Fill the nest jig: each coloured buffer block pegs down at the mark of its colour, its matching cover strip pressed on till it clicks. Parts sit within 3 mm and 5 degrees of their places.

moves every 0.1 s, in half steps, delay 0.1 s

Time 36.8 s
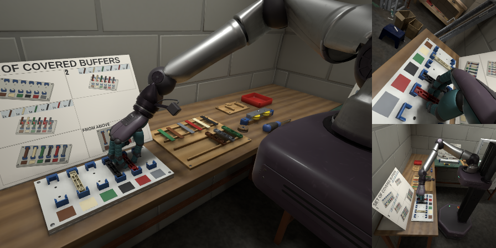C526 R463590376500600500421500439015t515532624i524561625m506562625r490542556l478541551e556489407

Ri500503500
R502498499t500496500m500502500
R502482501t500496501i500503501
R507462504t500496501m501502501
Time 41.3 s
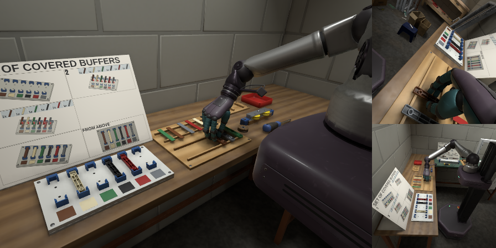C526 R528589417500600500422500437013t515533625i524560626m506562626r490541566l479539559e614496397

Rt502514495i499493497m500494497r500500497l500500497
R499496498t502518494i499491497m499492497l501500497
R499480498t502516495r500500497
R496460495r500500497l501501498
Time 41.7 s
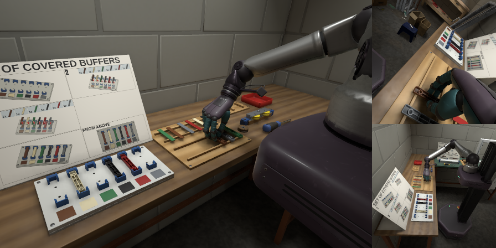C526 R528589417500600500422500437010t515535624i524559625m506560625r490540563l479539556e614496398

R478442483m500493497l501501498
R458436469r500500497l500500498
R427452448r500500497l500500498
R403472432e448476521
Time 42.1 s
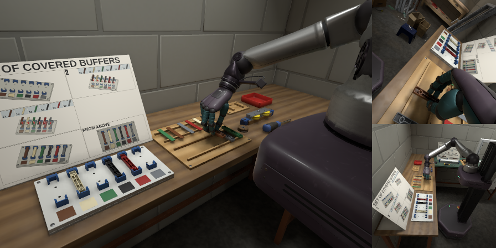C526 R524581414500600500422500437010t515534624i524559625m506560625r490540560l479540554e613491397

R389488420r500501497l500501498e432488530
R382494418
R382496416
R382498416
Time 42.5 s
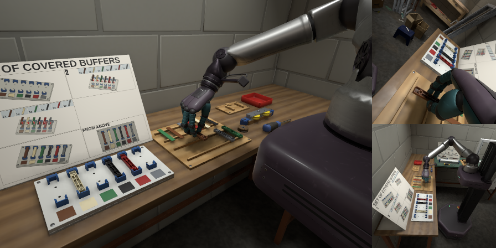C526 R505579401501600500423500437010t515534624i524559625m506560625r490541557l479541552e600486402

R381498414r499501499l500501499
R381498414
R379498414
R380498416
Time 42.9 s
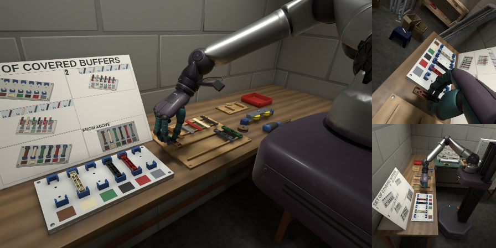C526 R486579388501600500423500437010t515534624i524559625m506560625r490542556l478542551e582484406

R380498416
R382498416e376494497
R382498416
R382498416
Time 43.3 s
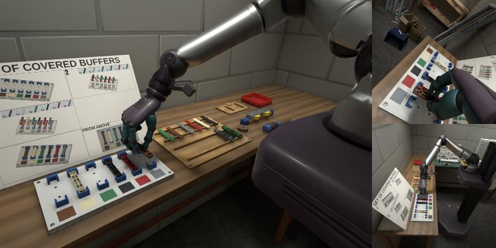C526 R469579377501600500423500437010t515535624i524559625m506560625r490542556l478542551e566482406

R382498416
R382498416501502502500
R382498416
R382498418
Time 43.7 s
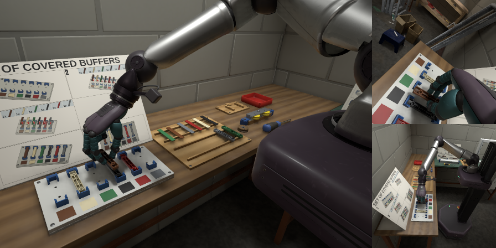C526 R450579364501600500422500437010t515534624i524559625m506560625r490542556l478542551e545481402

R390500422
R400506429
R426520447
R451530462
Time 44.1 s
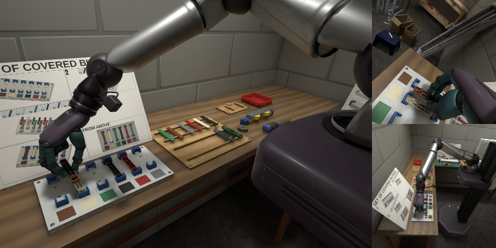C526 R433579352501600500422500437010t515535624i524559625m506560625r490542556l478542551e527483394

R475528480
hold
hold
hold
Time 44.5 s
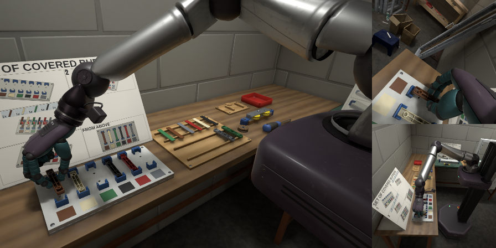C526 R428584348500600500422500437010t515534624i524559625m506560625r490542556l478542551e520486391

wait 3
R504498501
R506498500
hold
hold
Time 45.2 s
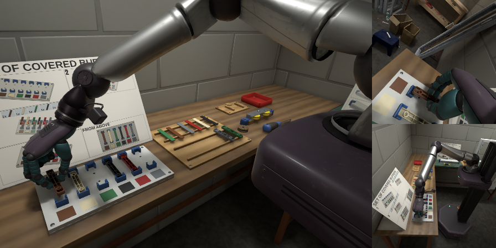C526 R428584348500600500422500437010t515534624i524559625m506560625r490542556l478542551e520486391

hold
hold
R501504498511506509500
R503510497519510515500
R503514495519510515500
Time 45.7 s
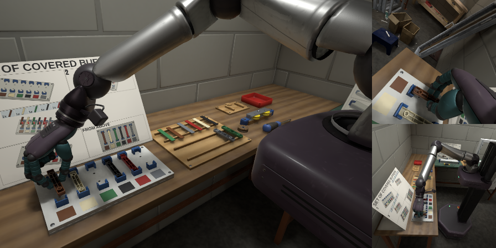C526 R428585348497600504420500439010t515534624i524559625m506560625r490542556l478542551e519483389

R503516497512506511500
R506514498
R506510498501500502500
R505506496495500497500
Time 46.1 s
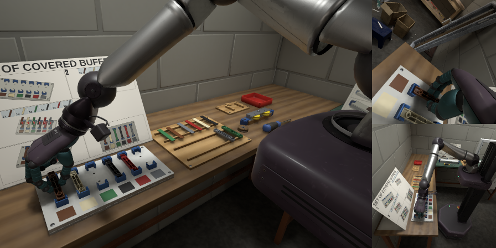C526 R428587348493599509419499441010t515535624i524559625m506560625r490542556l478542551e517479386

R503506497492500494500
R502506499489500491500
R501508502488500489500e512550526
R501510502489500491500e509550522
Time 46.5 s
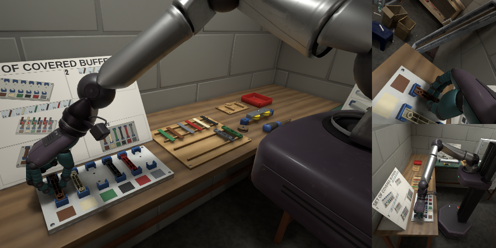C526 R428588348496600505419500442010t514535624i524559625m506560625r490542556l478542551e517482388

R501512502490500495500e508544519
R501508502e503532512
R502504501498500499500e499518504
Re498508501
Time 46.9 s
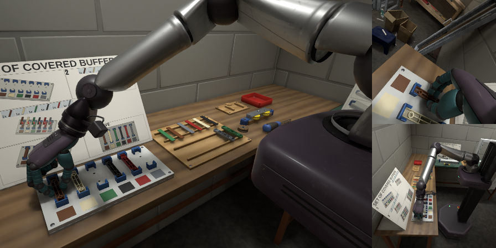C526 R428590348500600500419500442010t515535624i524559625m506560625r490542556l478542551e519489391

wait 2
Rt502512496i498493498m500495498r500501500
Rt501504499i499498499m500498499
Rt500499500i500501500m500501500r500499500
Rt500497500i501503500m500503500r500499500
Rt500496500i501504500m500503500
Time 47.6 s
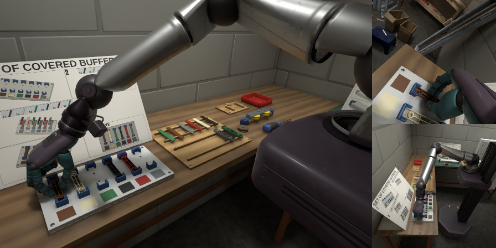C526 R428590348500600500419500442012t515534624i524560625m507561625r490542556l478542551e519489391

Ri500503500m500503500
hold
Rt500497500i500502500
R502498499t500496500i500503500m500502500
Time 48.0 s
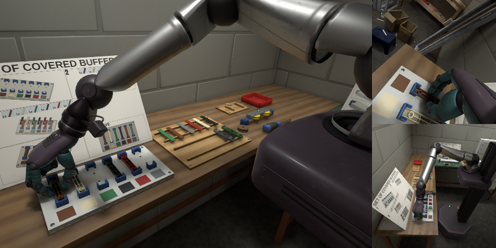C526 R428590348500600500419500442017t515532623i524562625m507564625r490542556l478542551e519489391

R502480501t500496501i500503501
R507460504
R530442518t500499500m499500500r500499502l500499501
R559440537500498500500t500501500m500499500r500499506l501497503
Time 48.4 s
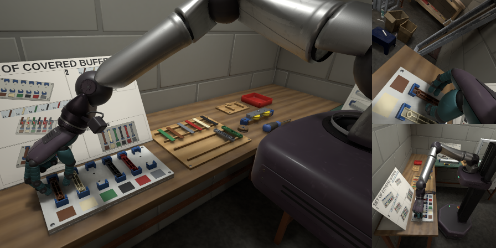C526 R428587349500600500419500442023t514528624i524565626m507566625r490542556l478542551e519488391

R588456560l500499504
R609474574l500499503
R624490581r500500502l500501504
R629496585500498500500r500500502l501499504
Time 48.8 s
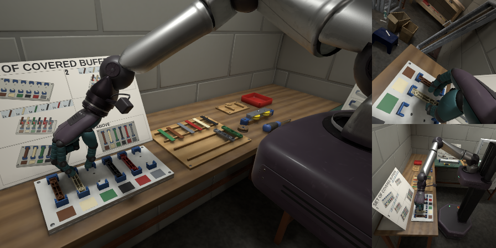C526 R441580358500600500419500441022t515529624i524565626m507565625r490541562l478540555e531481397

R629498585r500500502l501499504
R629498585r500500502
R629500585499498498500r500500502
R631500585e646524522
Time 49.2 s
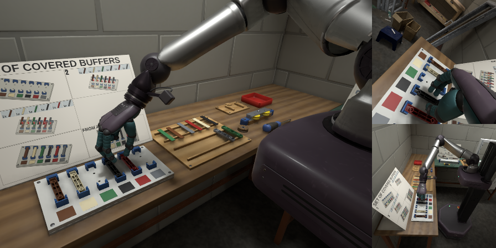C526 R464580373499600500420500440022t515529624i524565626m507565625r490540565l479539559e558481405

R632500587r500500501e650526513
R630498587500498500500e642526502
R630498587
R629498585500496500500
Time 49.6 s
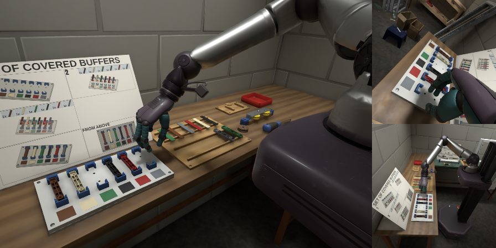C526 R484580387500600500420500440022t515529624i524565626m507565625r490540566l479539560e581485406

R629500585
R629500585
R629500585
R627500586499498498500e600520465
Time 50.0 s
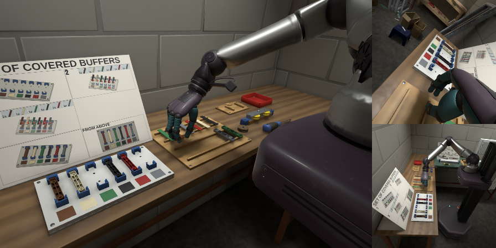C526 R502580399499600500421500438022t515529624i524565626m507565625r490540566l479539560e596487404

R629500585
R627500586
R624500581500498500500
R614502575
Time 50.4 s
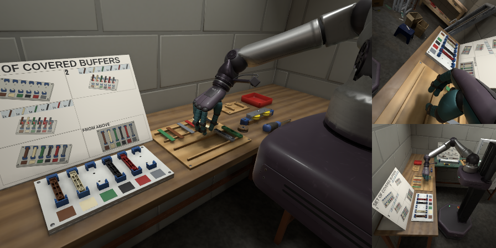C526 R522580413500600500422500438022t515529624i524565626m507565625r490540566l479539560e611490398

R590514557
R564526542
R536524523499500498500
hold
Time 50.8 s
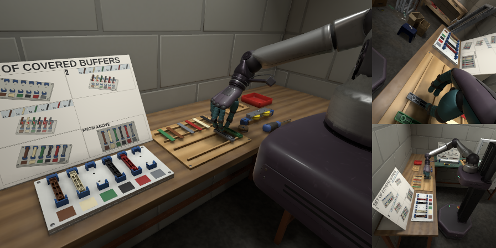C526 R536582423499600500422499437022t515529624i524565626m507565625r490540566l479539560e618493394

hold
hold
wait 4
R497500497
hold
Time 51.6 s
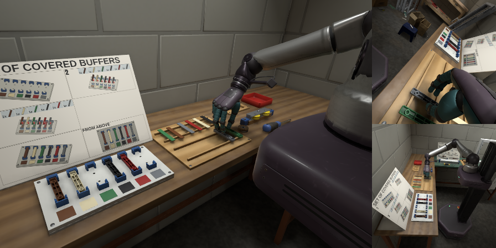C526 R537584424500600500422500437022t515529624i524565626m507565625r490540566l479539560e618494395

hold
hold
hold
R499510498
R499522496
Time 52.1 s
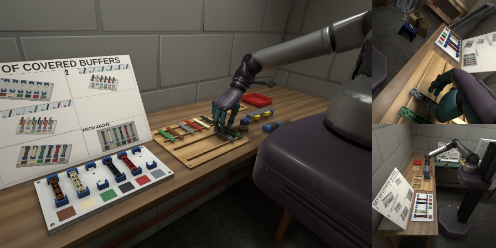C526 R537584424500600500422500437022t515529624i524565626m507565625r490540566l479539560e618494395

R499530496e499526504
R499528496
R501520498
hold
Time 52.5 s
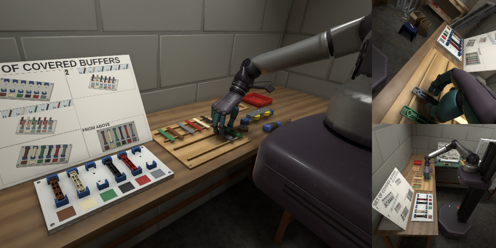C526 R536588423500600500422500437022t515529624i524565626m507565625r490540566l479539560e618497395

hold
Rt500504500i500494499m500496500
hold
Rt500504500i500494500m500496500
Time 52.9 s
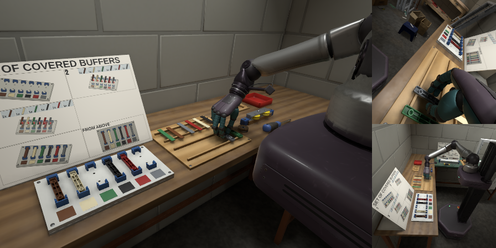C526 R537589423500600500422500437017t515531624i524562625m507563625r490540566l479539560e618498395

R499498498t500504500i500496500m500496500
Rt501502500i499500500m500499500
Rt501508497i499497498m499497498r500500499l500500499
Rt502515495i498495497m499495497r500500497l501500497
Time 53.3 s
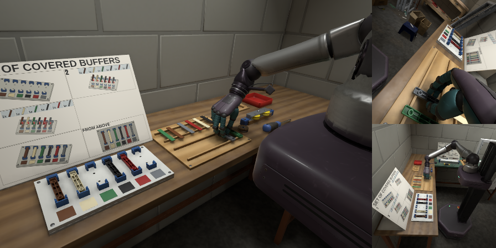C526 R537589423500600500422500437013t515532625i524560625m507560625r490540566l479539560e618498395

Rt502516494i499492497m499494497
R499496498m500493497r500500497
R499480498r500500497l501500497
R496460495t501513496
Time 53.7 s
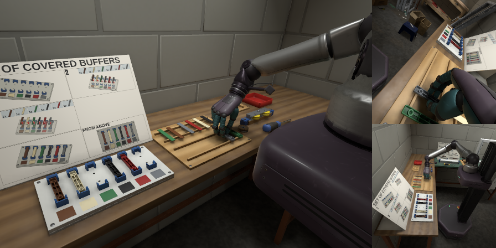C526 R536589423500600500422500437010t515535623i524560625m506560624r490540562l479539556e618497395

R478442483r500500497
R453438468r500501497l500500498
R421452450
R398472436
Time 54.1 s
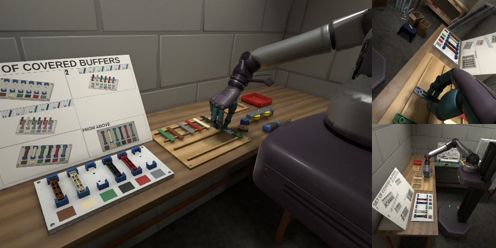C526 R533581421500600500422500438011t515534624i524559625m506560624r490540559l479539553e617493395

R385486427t501514495r500501498l500501499e442484529
R378494423e431492535
R377496421
R375498420r499501499l500501499
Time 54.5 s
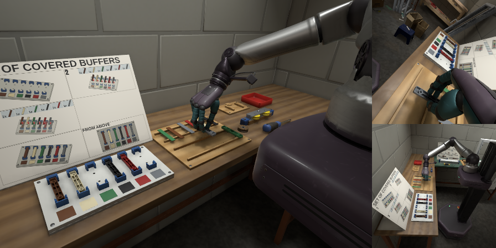C526 R512579409500600500422500437010t515534624i524559625m506560624r490542557l479540552e605489400

R376498419
R376498419
R377498421
R377500421r500501499l500501499e387494520
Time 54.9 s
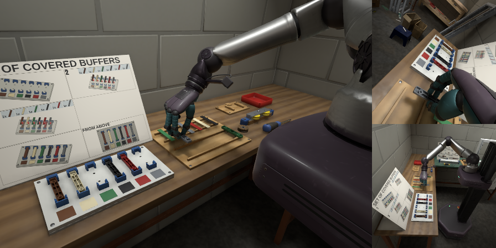C526 R495579398500600500422500437010t515534624i524559625m506560624r490542556l478541551e594487404

R383502426
R395508433
R420520448
R448532465
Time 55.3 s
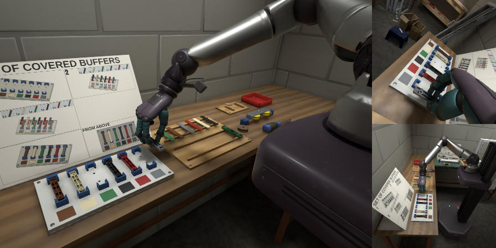C526 R477579387500600500422500437010t515534624i524559625m506560624r490543556l478542551e576486407

R474528481
hold
R499506496
hold
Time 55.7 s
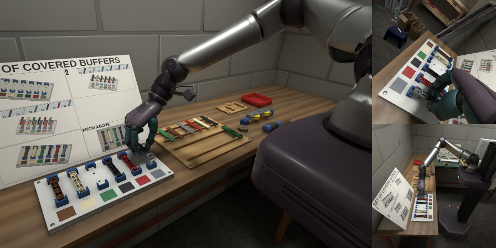C526 R472583383500600500422500437010t515534624i524559625m506560624r490543556l478542550e568488408

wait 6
R504498499
hold
hold
hold
R501506498511502509500
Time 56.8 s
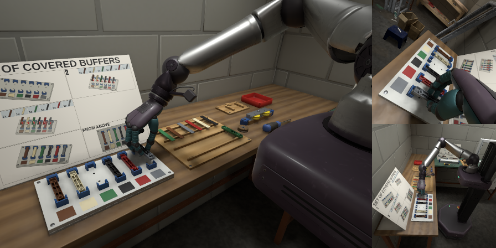C526 R472584384500600500422500437010t515534624i524559625m506560624r490543556l478542550e568488408

R501512498519504515500
R503516495519504515500
R503516495
R503514495
